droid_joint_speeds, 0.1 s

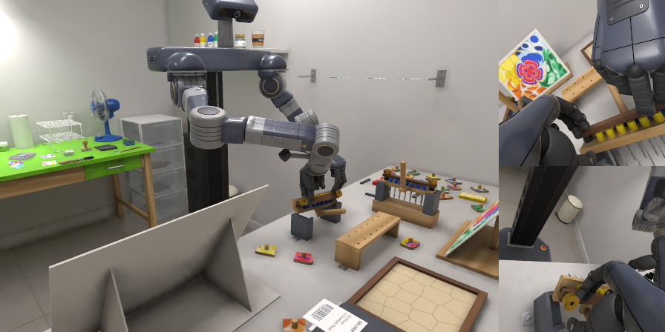R joints 21 76 -90 58 115 -90 -106, 477 -68 122, 2 3 -100, -77 64 0, 27, tips 15 22 124, 20 62 122, 6 67 124, -10 40 66, -21 39 60. L joints 32 38 -76 109 9 -91 53, 467 64 123, 2 -2 -100, -100 0 -2, 27, tips 15 -23 124, 24 -67 125, 6 -62 124, -10 -40 66, -22 -39 60. Torso joints 613. Base. Camera 1006 -828 509, -69 67 -29, 70 72 -1

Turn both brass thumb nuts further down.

[-0.11, 0.02, 0.01, -0.03, -0.08, -0.16, -0.29, 0.66, 0.000, 0.000, 0.000, 0.012, 0.015, 0.004, 0.000, 0.000, 0.000, 0.000, 0.000, 0.000, 0.000, 0.000, 0.000, -0.21, -0.02, 0.08, -0.03, -0.22, -0.30, 0.41, 0.60, 0.000, 0.000, 0.000, 0.002, -0.011, -0.002, -0.005, -0.014, -0.003, 0.000, 0.000, 0.000, 0.000, 0.000, 0.000, 0.001, 0.000, 0.000, 0.00]
